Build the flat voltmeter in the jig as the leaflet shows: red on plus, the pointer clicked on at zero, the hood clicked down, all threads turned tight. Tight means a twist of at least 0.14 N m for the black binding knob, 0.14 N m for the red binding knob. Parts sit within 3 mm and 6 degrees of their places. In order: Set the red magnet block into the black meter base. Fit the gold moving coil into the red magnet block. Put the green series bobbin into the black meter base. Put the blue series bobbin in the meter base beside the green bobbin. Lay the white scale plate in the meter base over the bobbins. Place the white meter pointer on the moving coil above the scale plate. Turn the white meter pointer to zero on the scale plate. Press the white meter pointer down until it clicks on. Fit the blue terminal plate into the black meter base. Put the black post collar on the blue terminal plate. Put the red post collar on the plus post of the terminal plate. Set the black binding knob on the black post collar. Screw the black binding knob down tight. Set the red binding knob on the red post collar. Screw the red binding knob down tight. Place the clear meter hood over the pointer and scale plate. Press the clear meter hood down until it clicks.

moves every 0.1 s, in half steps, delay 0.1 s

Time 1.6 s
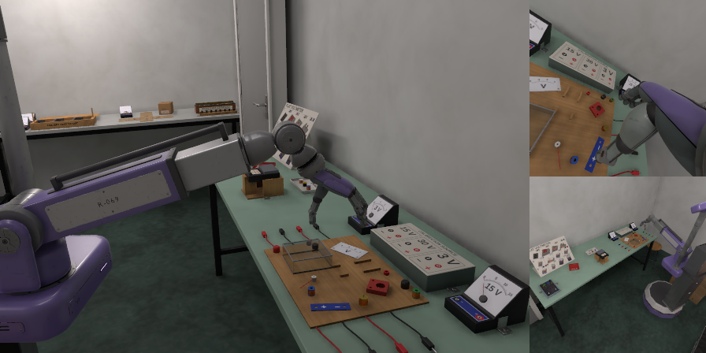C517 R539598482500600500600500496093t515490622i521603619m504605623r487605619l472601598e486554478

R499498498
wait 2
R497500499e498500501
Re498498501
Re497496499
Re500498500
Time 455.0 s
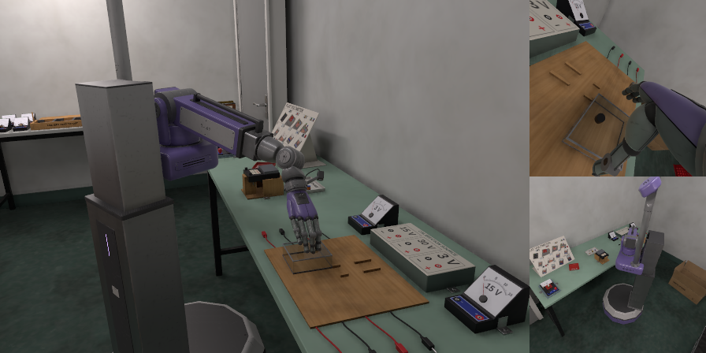C517 R525629519500600500521500402093t515477616i521616611m504618615r487619611l471613589e498573562

R500500504
hold
hold
R501504502
R501512502
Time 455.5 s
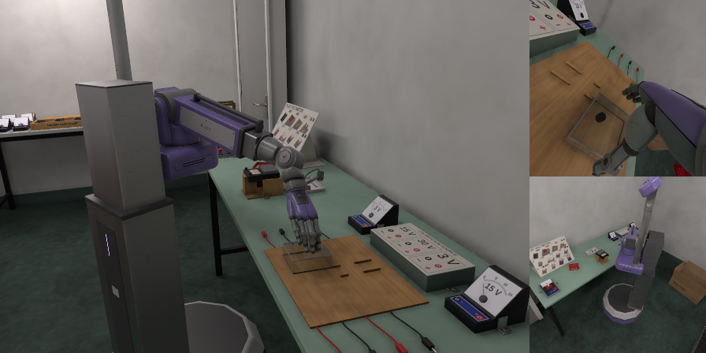C517 R525629520500600500521500402093t515477616i521616611m504618615r487619611l471613589e498573562

R499524503
R499534503
R499536503
R501530502
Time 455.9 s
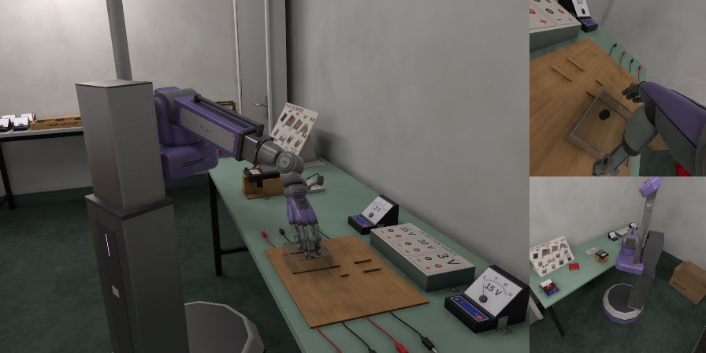C517 R525635520500600500521500402093t515477616i521616611m504618615r487619611l471613589e498579562

R498522501
R500512500
hold
R501500502
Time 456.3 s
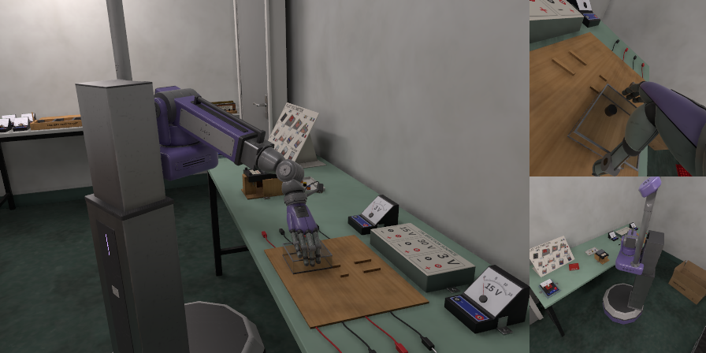C517 R525639520500600500521500402093t515477616i521616611m504618615r487619611l471613589e498581562

Rt500502501i500498501m500498501r500497502l500498502
Rt500505502i500495503m500495503r500494504l500495504
Rm500495503r500494504
Ri500496503m500495503r500494504l500495504
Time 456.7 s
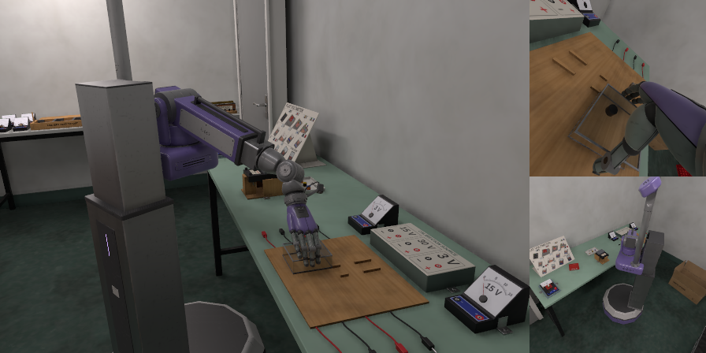C517 R525639520500600500521500402093t515481617i521612614m504614618r487614615l471609593e498581562

Rt500502501i500497502m500496503r500494504l500495504
Ri500496503m500496503r500493503l500495504
Rt500502501i500495503m500496503r500496502l500495503
Rt500503502i500495503m500495503l501495503
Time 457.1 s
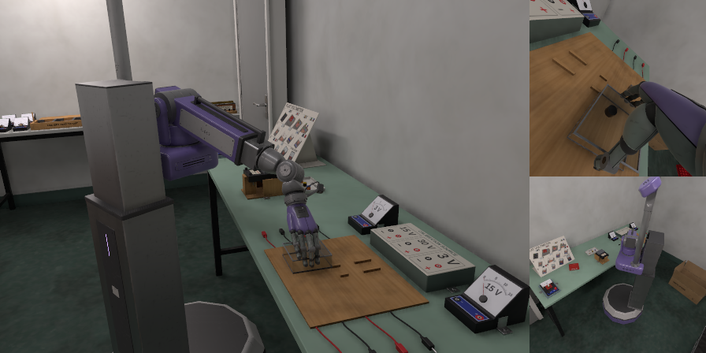C517 R525639520500600500521500402093t515483618i521608617m504609621r487607619l471603597e498581562

Rt500504503i500494503m500494502
Rt500499500i501499501m500494501
Rm500495500
Rm500496500l500499501
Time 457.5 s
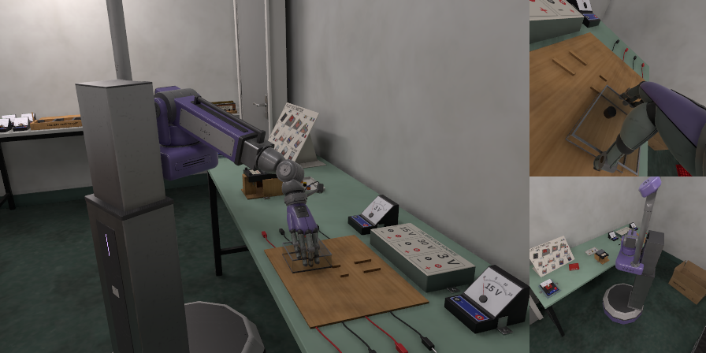C517 R525639520500600500521500402093t514482618i521606618m504602623r487607619l472600599e498581562

Rm500496500
Rt500508502i500496501m500501500r500498501l500497502
Rt500513503i499493502m500499500
Rt500516504i499492503m500497501r500497501
Rt499513503m500494501r500495501
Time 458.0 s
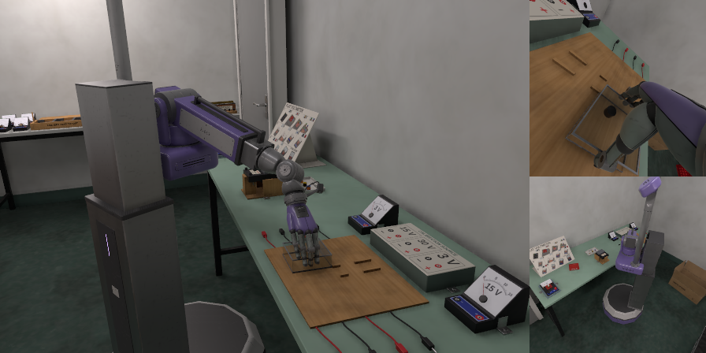C517 R525639520500600500521500402093t515486620i521606618m504603623r487608619l472597601e498581562

R500498500t499511502i500491503
R500492500r500496501
R500484500t498510502i500489504m500493501
R501476502
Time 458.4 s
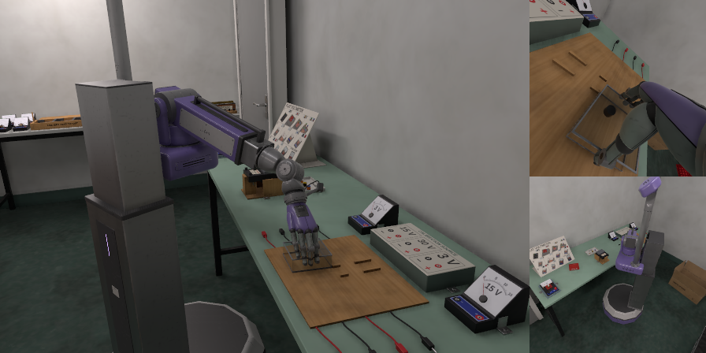C517 R525637520500600500521500402093t516487621i521607618m504603623r487606619l472597601e498580562

R501474502t496510501r501496501
R500480500t496510501i500491503
R500488500
hold
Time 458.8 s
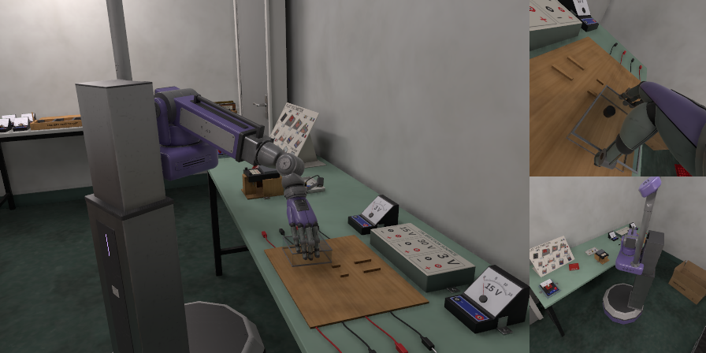C517 R525634520500600500521500402093t515487621i521606618m504603623r488605619l472597601e498577562

R499498503
hold
hold
hold
R509492509500496500500
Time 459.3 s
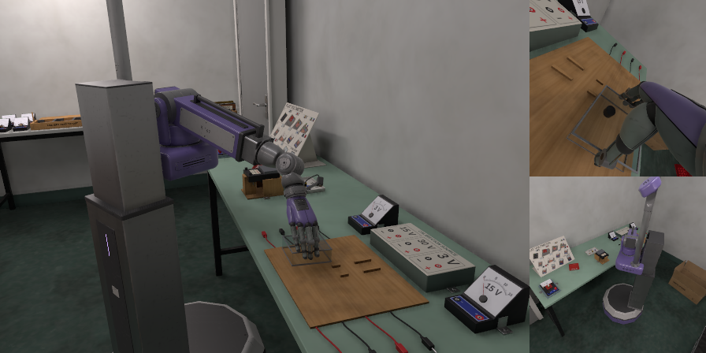C517 R525634520500600500521500402093t515487621i521606618m504603623r488605619l472597601e498577562

R518484520500492500500t497509501m501492501r499496501
R530474537500484500500
R543466553500476500500
R558456570500468500500
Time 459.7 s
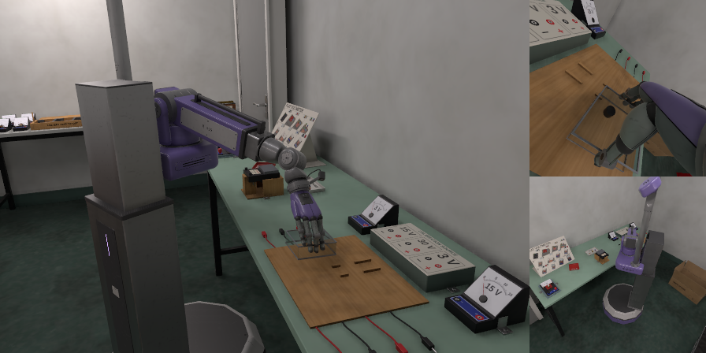C517 R531629526500600500531500405093t515486621i521606618m504603623r487605619l472597601e500573567

R571450584502464499500
R577450597502460499500r500495501
R581454606500460500500
R579460612500460500500
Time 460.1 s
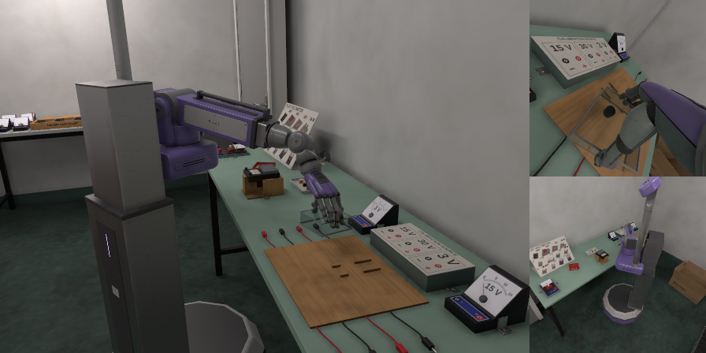C517 R546619545500600499555500417093t515486621i521606618m504603623r487604619l472597601e507565579

R578462614502462499500
R571466619502462499500
R564470623502464499500
R556476629502466499500
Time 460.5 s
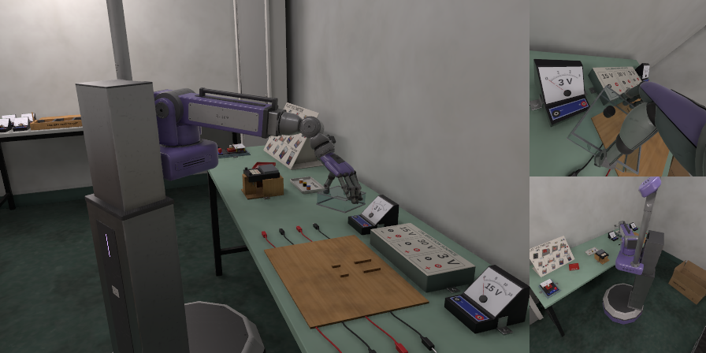C517 R561612570499600499575500434093t515486621i521606618m504603623r487604619l472597601e515560594

R550480631502468499500
R543488634502470499500
R535494638502472499500
R526498637502474499500
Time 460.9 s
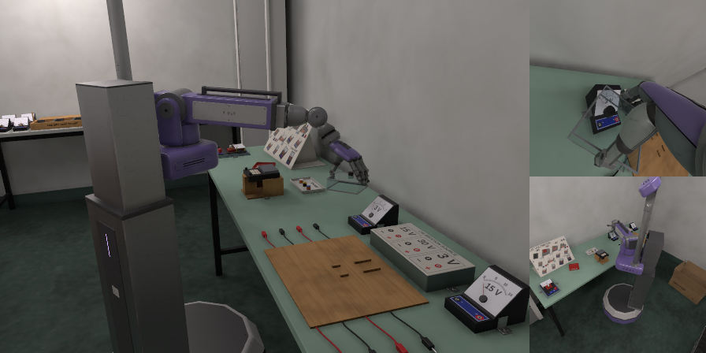C517 R570610597499600499587500451093t515486621i521606618m504603623r487604619l472597601e520557612

R522500641504474498500i500490503r501495502
R514500643504476498500
R507500642502478499500
R498500643502478499500
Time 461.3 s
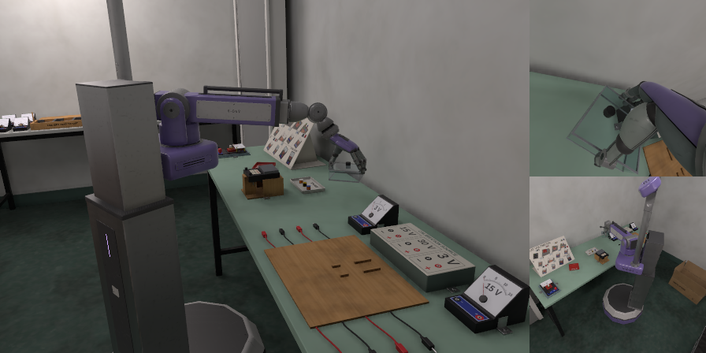C517 R573610626500600499594500467093t515486621i522605618m504603623r488604619l472597601e521558631

R493500641503478501500
R486498640503478501500
R479498639503480501500
R471500640502480499500
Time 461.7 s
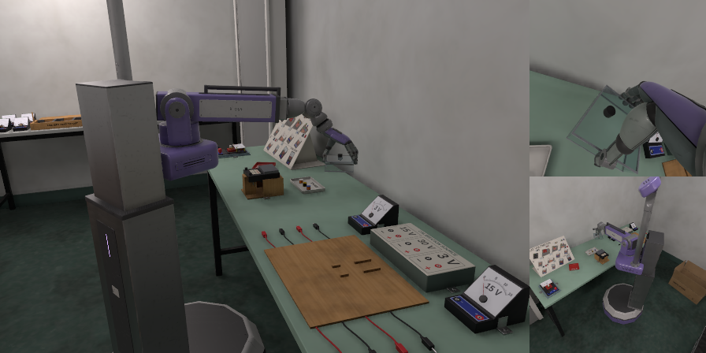C517 R571610654500600499598500482093t515486621i522605618m504603623r488604619l472597601e518557650

R464500639502480499500
R458500635503478501500
R452498631503478501500
R446498629503478501500
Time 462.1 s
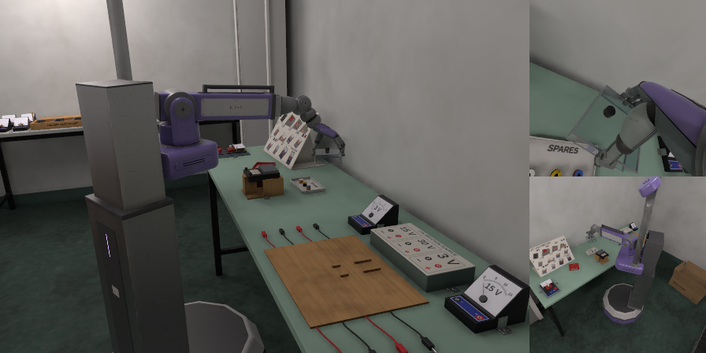C517 R562610682500600499600500496093t515486621i522605618m504603623r488604619l472597601e512557669

R441500627501478502500
R435500624501476502500
R429500620503476501500t498509501r499496501
R422498618503474501500
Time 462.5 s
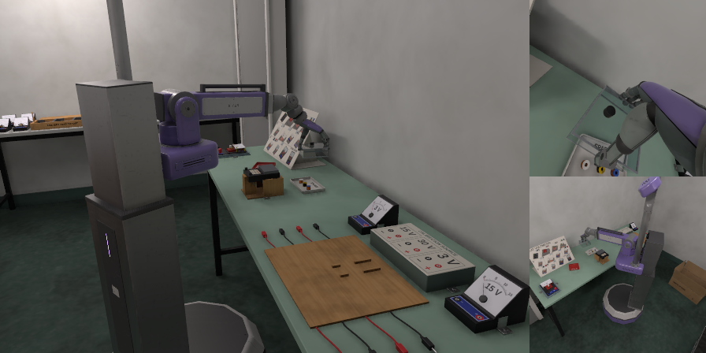C517 R549610708500600499599500513093t515486621i522605618m504603623r488604619l472597601e502557686

R418498616503470501500
R415498613503468501500
R411500610503468501500
R409500609501466502500
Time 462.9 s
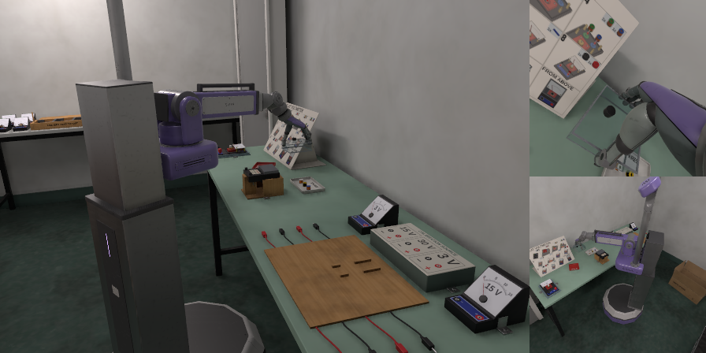C517 R532610731500600499594500534093t515486621i522605618m504603623r487604619l472597601e490557700

R410498606501466502500
R410498608503464501500
R411498610503462501500
R412500612501460502500
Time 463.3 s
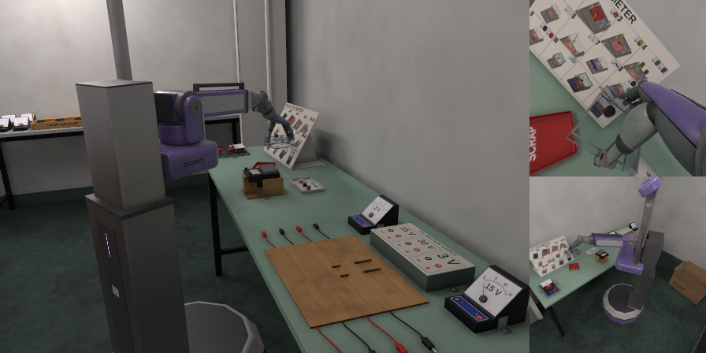C517 R513610754501600499583500556093t515486621i522605618m504603623r487604619l472597601e479558714

R414498611501458502500r501495501
R416498610503456501500
R418496611503456501500
R419498613501454502500
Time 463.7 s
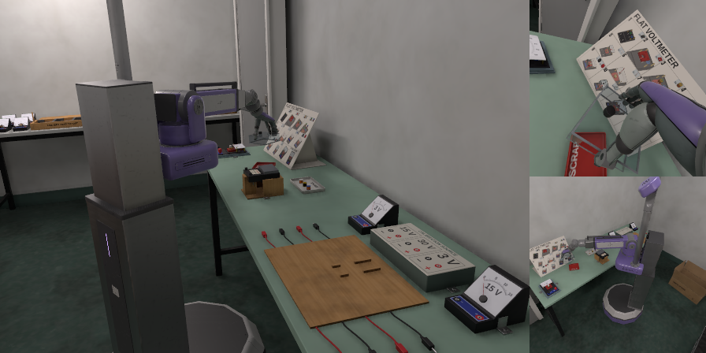C517 R496610777501600499562500578093t515486621i522605618m504603623r488604619l472597601e470558730

R420502615501450502500
R422512614503448501500
R424522615503448501500
R428532613502448504500
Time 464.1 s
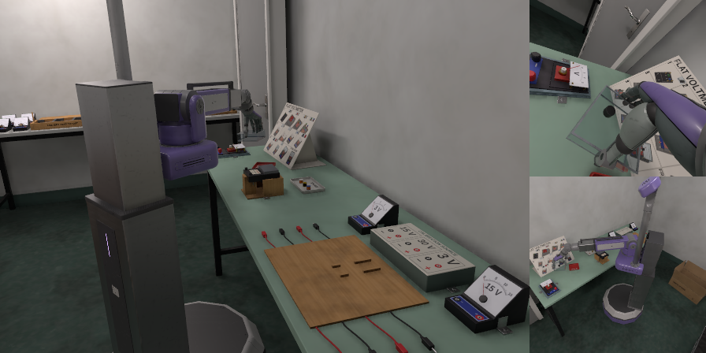C517 R479612801501600499531501595093t515486621i522605618m504603623r488604619l472597601e466560749

R430538613502448504500
R433542609501448502500
R436542606503450501500
R448536589503456501500
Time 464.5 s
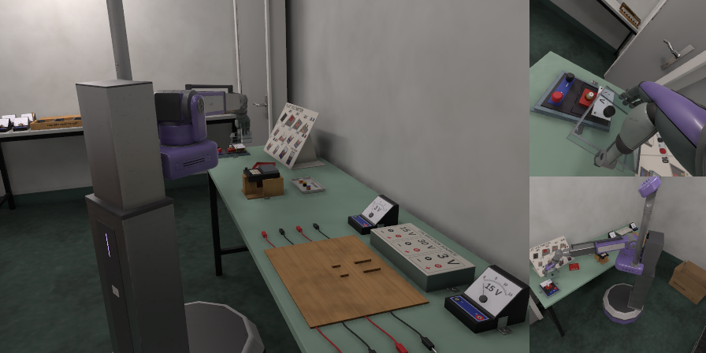C517 R465621823501600499494501600093t515486621i522605618m504603623r488604619l472597601e463567772

R458530572503464501500
R472522550501476502500
R482514532501484502500
R491504515
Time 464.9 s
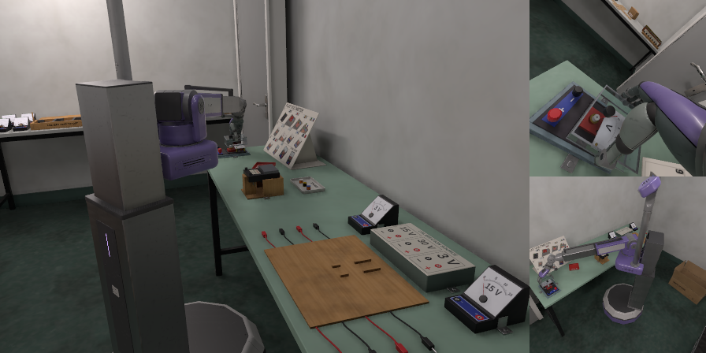C517 R458626835500600499475501597093t515486621i522605618m504603623r488604619l472597601e463572785

hold
hold
hold
R501498497
hold
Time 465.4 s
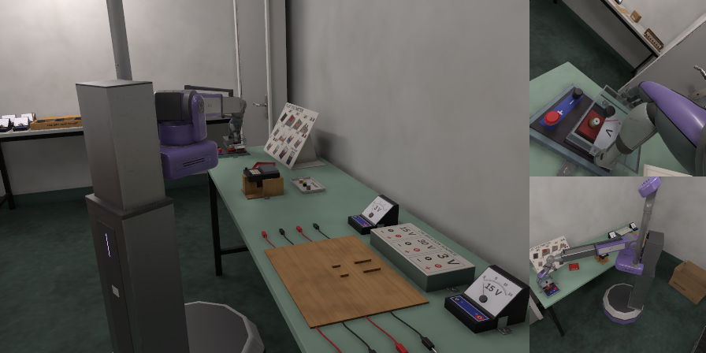C517 R458626836500600500474500597093t515486621i522605618m504603623r488604619l472597601e463572786

hold
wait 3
R499494494
hold
hold
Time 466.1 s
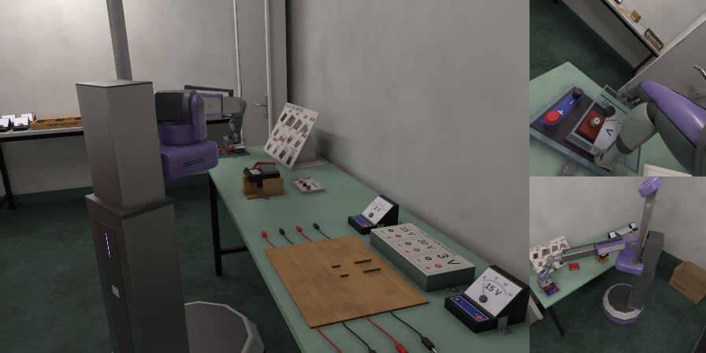C517 R458626835500600500474500597093t515486621i522605618m504603623r488604619l472597601e463572785

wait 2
R501500497
R501502497
R501506497
R499506498
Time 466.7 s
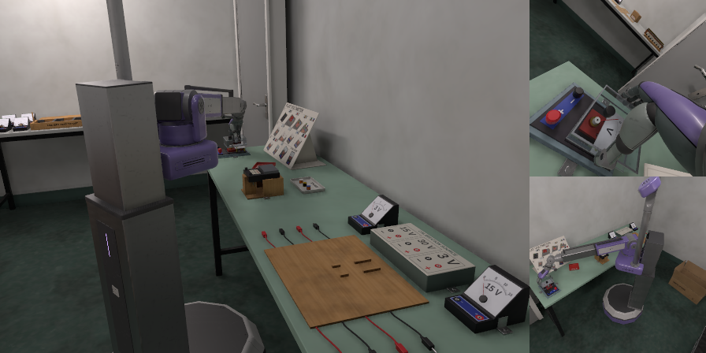C517 R458627835500600500474500597093t515486621i522605618m504603623r488604619l472597601e463573785

R499506498
R499504498
R501504497
R501504497
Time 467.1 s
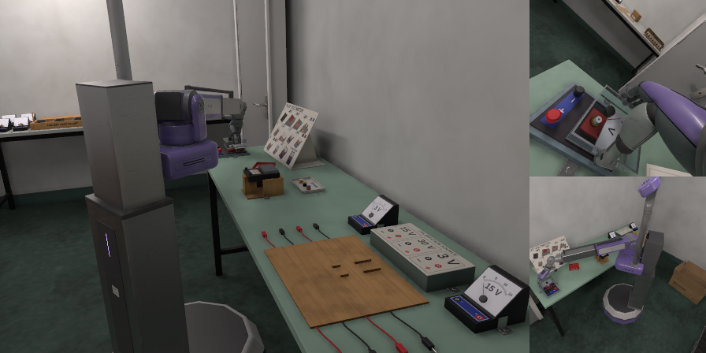C517 R458629836500600500474500597093t515486621i522605618m504603623r488604619l472597601e463575785

R501504497
R498506496
R498508496
R501508497502498499500
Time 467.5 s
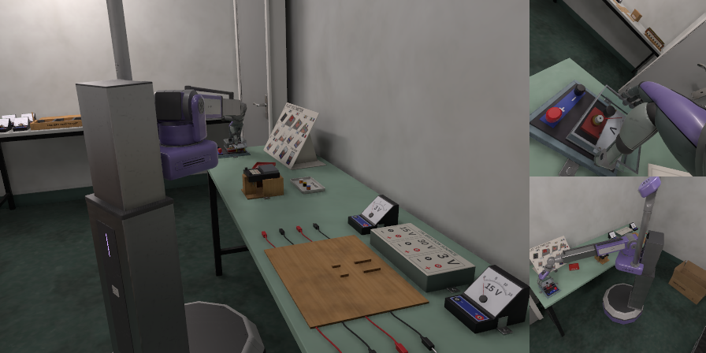C517 R458631835500600500474500597093t515486621i522605618m504603623r488604619l472597601e463576785

R501508497
R501506497
R499506498
R499506498
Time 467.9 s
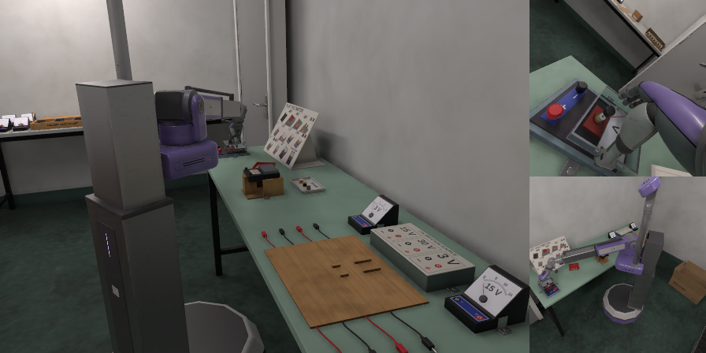C517 R458633835500600500473500596093t515486621i522605618m504603623r488604619l472597601e463578785

R499506498
R501506497
R501506497
hold
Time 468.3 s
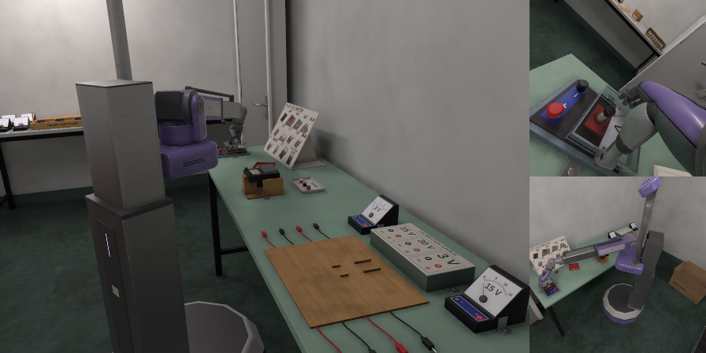C517 R458635835500600500474500596093t515486621i522606618m504603623r488604619l472597601e463580785

hold
R499496498
hold
hold
hold
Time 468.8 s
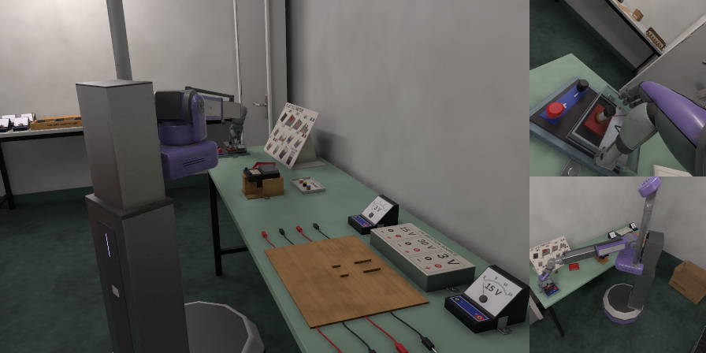C517 R458635835500600500473500596093t515486621i522606618m504603623r488604619l472597601e463580785

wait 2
R501500497500498500500
R498502496500494500500
R498502496500492500500
R500502496502492499500
R501502497502498499500
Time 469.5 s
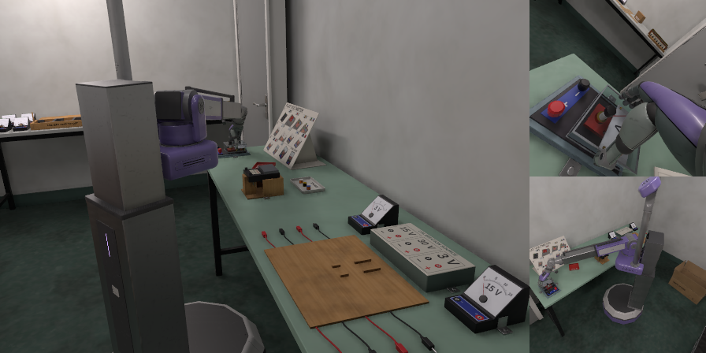C517 R458635835500600500470500595093t516486621i521606618m504603623r487604619l472597601e464580786

R499502498500506500500t495510501i502490503m501493501r500496501
R499500498500512500500
R501500497503512501500
R501500497503510501500
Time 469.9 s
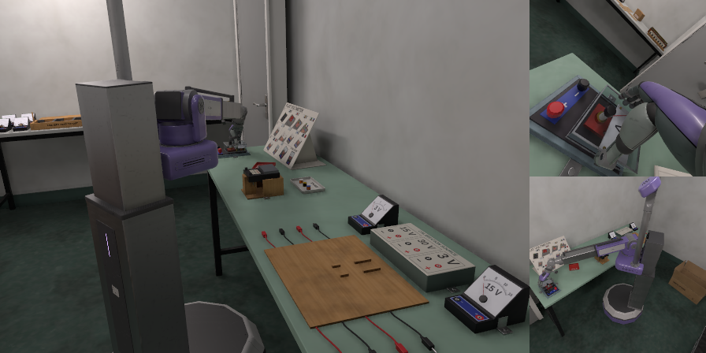C517 R458635836500600499475501597093t514487621i522605618m504603623r488604619l472597601e463580785

R501500497502508499500
R499500498502502499500
R499500498502496499500
R499500498500492500500t500509501i499491503r500494502
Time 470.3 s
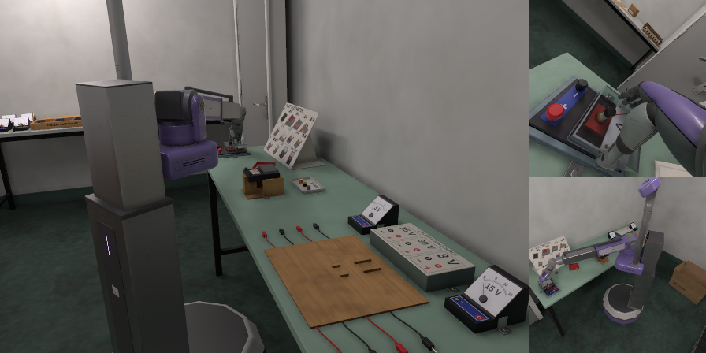C517 R458635835500600500478500597093t513486621i523605618m505603623r488605618l472597601e462580785

R499500498500492500500
hold
hold
R501498497
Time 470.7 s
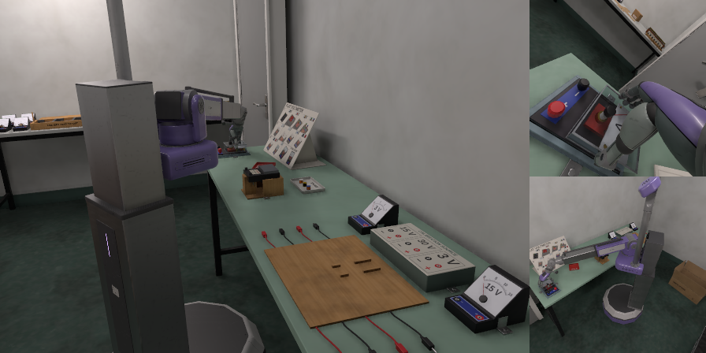C517 R458635836500600501474499596093t515486620i522606618m504603623r487604619l472597601e463580785

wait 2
R499498498
R501496497
Ri499489503r500496501
R501498497
hold
Ri500490503r501496501
Rt499504501i500496502m500497501r500498501
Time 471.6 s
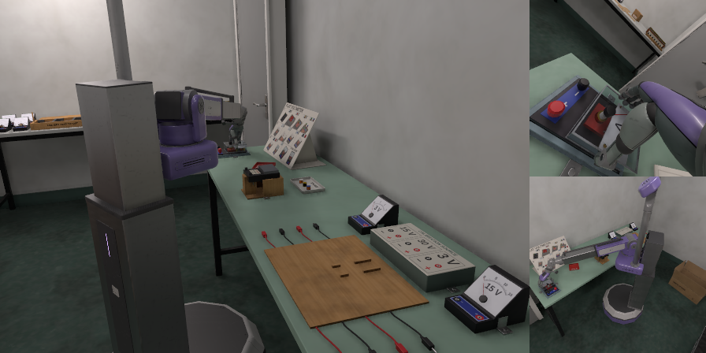C517 R458635835500600500474500596093t516484620i522607618m504604623r487605619l472597601e463580785

Rt500499500i500501500m500501500r500501500
hold
Rt500499499l500501499
Ri500500499m500501500r500501500
Rt500499498i500501498m500502499r500502500l500502499
Rt499496497i500508495m500506497r500505498l500504498
Rt500494496i500508494m500509495r500508495l500507496
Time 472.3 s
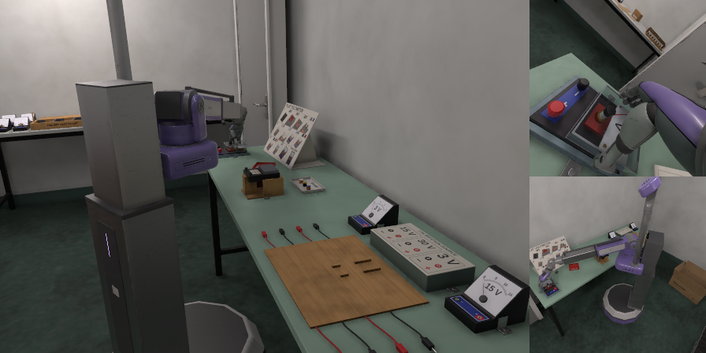C517 R458635835500600500474500596093t515483618i522610616m504607622r487608618l472599600e463580785

Rt498497498i499504496r500507496l500510493
Rt500500499i499500499
R499496498t500502501l500505496
Ri500499501m500501499l500503498
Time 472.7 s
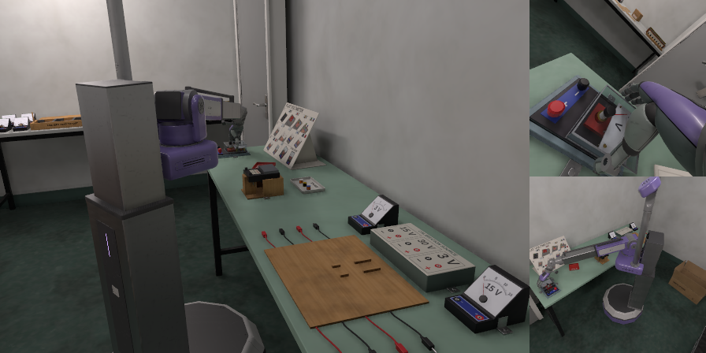C517 R458635836500600500474500596093t515480616i521614613m504614618r487615614l472609593e463580785

R498488496
R500476496
R501462497
R502454499
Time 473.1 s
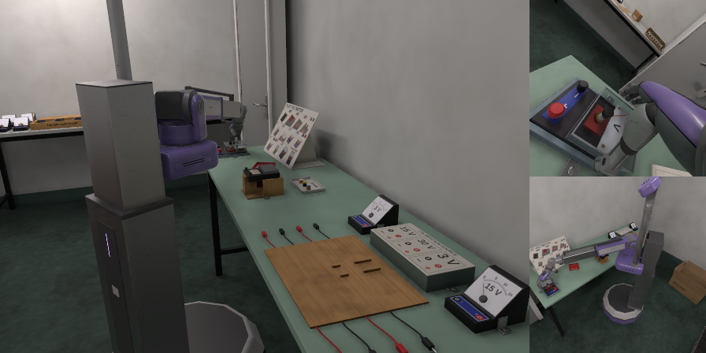C517 R458631835500600500474500596093t515481617i521613613m504614617r487615614l472610592e463577785

R499456498
R498466496
R501478497
hold
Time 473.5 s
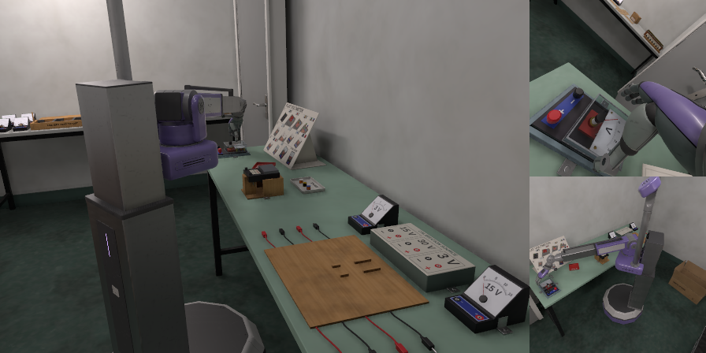C517 R458624835500600500474500596093t515481617i521613613m504614617r487615614l472610592e463571785

R501496497
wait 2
Rt501500500
Rt520508503i501505497m500503500
Rt548539501i502510494m500510497r499506496l499501499
Rt560569486i504521485m500523491r498515490l496502498
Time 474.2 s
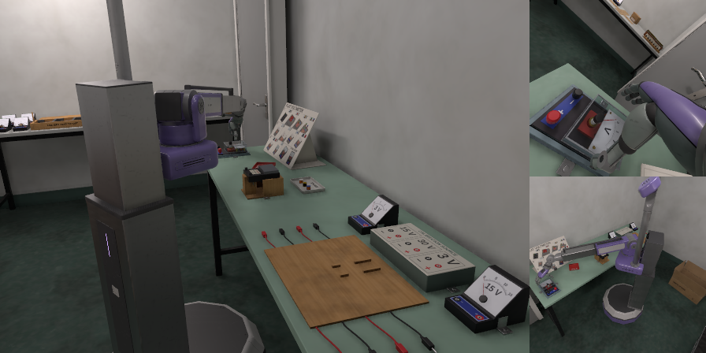C517 R458624835500600500474500596093t537491620i522618611m504618617r487616613l472610592e463571785

Rt541589466i504519485m500527485r497519486l492505495
Rt499587456i503515487m500522485r496520483l491507492
Rt479559468i502508492l493505494
Rt483527484i501503497r499505495
